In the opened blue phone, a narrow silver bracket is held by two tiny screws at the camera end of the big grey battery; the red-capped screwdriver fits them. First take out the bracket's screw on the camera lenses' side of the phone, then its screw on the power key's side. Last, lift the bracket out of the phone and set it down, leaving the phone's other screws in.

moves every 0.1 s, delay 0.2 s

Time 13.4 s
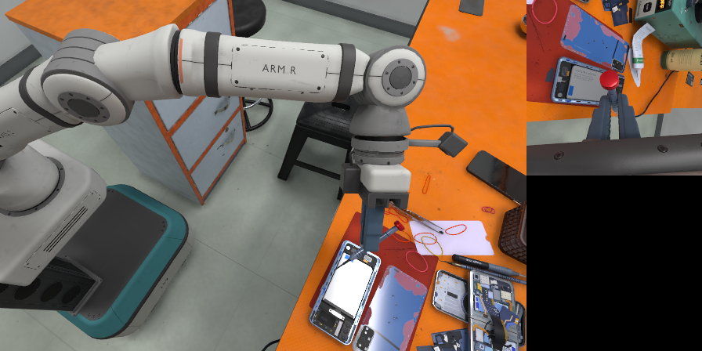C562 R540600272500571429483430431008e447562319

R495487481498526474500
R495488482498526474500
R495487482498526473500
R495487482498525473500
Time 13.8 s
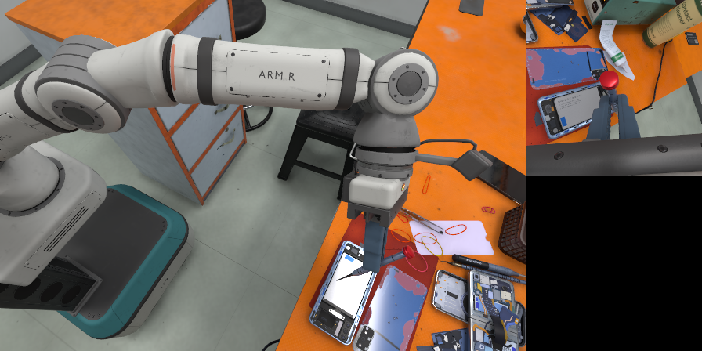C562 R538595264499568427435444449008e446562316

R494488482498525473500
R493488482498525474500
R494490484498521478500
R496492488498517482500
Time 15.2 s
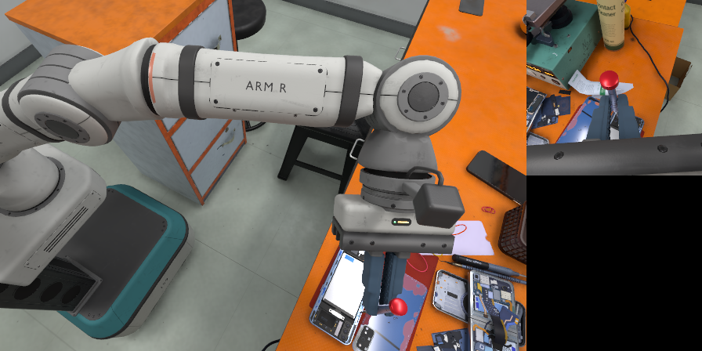C562 R534587251496565424400500505008e445561310

R500524500e499520500
R499524500e499519500
R499524500e499520500
R500523500e500522500
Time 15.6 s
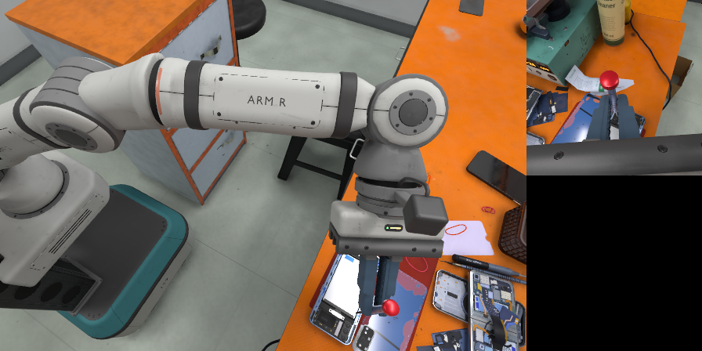C562 R534595251496565424400500505008e445568310

R500522500e500522500
R500519500e500523500
R500512500e501522500
R500505500e501513500
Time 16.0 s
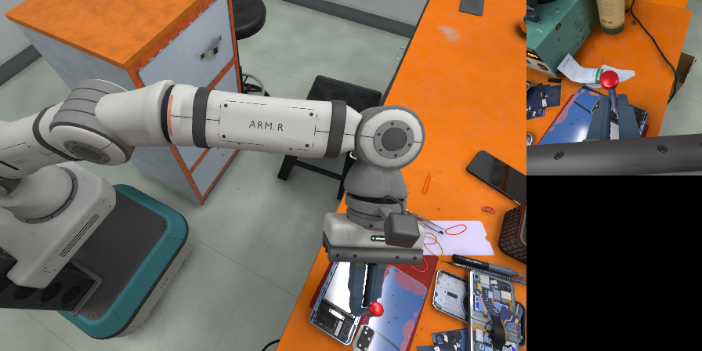C562 R534603251496565424400500505008e445575310

hold
hold
hold
hold
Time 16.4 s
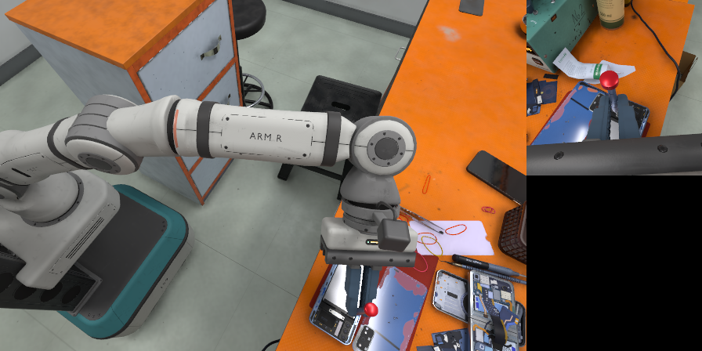C562 R534606251496565424400500505008e445580310

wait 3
R499505498501500500500
R499509496
R499507497
hold
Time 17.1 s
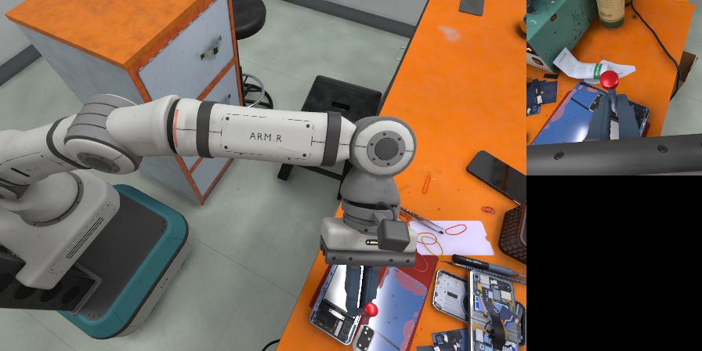C562 R534607251496566425400500505008e445580310

hold
hold
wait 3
R501501498
R501503497
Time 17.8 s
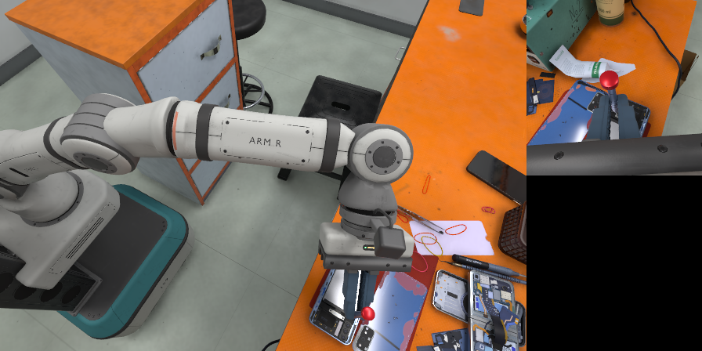C562 R533609251496566425400500505008e444579309

hold
R500502500
hold
hold
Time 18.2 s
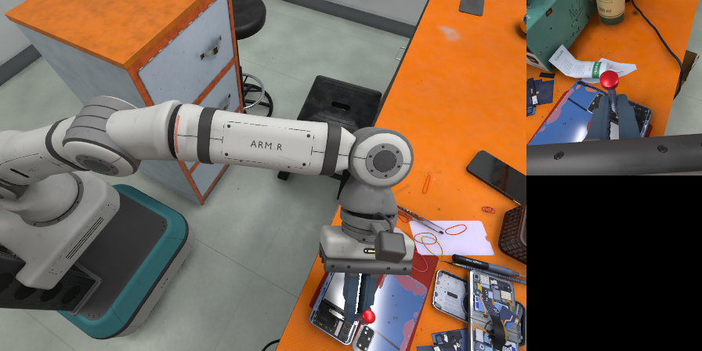C562 R534610250496566425400500505008e445580309

hold
R500501500
R500503500
hold
hold
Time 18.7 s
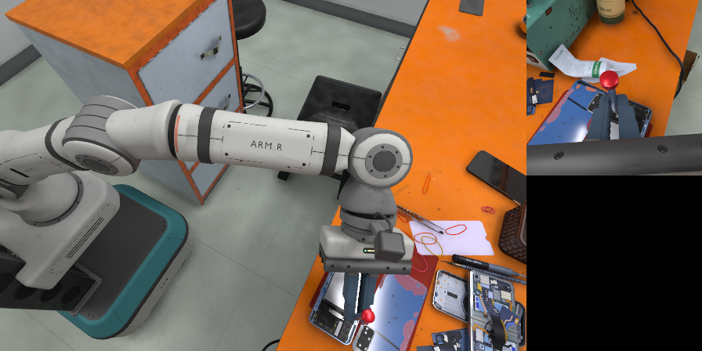C562 R534610250496566425400500505008e445580309

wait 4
R500503500500499500500
R500503500500494500500
R500503500501489500500
R499503500501486500500
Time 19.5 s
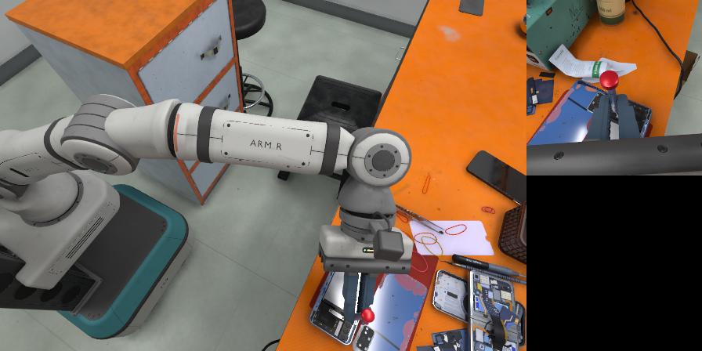C562 R534610250496565424400500505008e444579309

R499503500501484500500
R499503500501483501500
R499503500501483501500
R499503500501482501500
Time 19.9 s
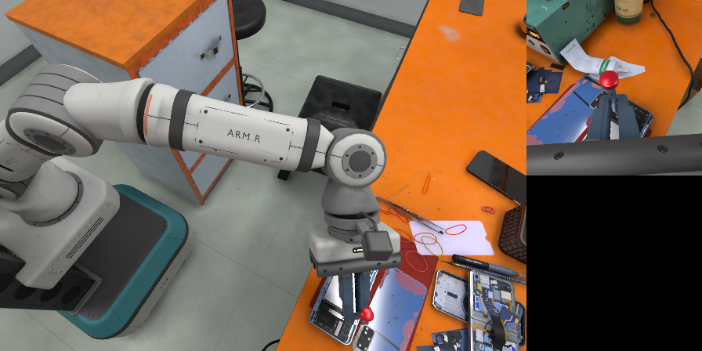C562 R534610250513565425401501483008e433563310

R499503500501481501500
R499504500501481501500
R499504501500483501500
R499504501501489501500
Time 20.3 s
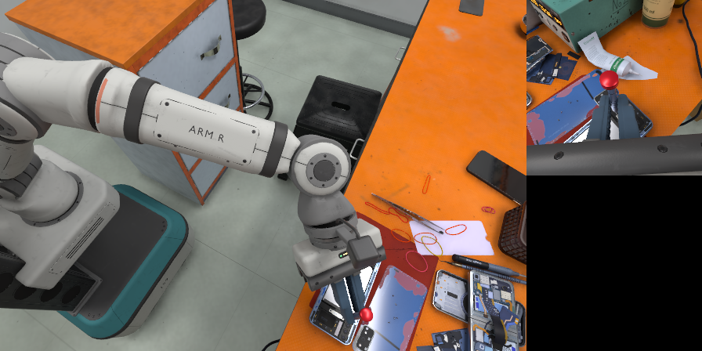C562 R534610250532565431409501459008e424553309

hold
R500503500501499501500
hold
hold
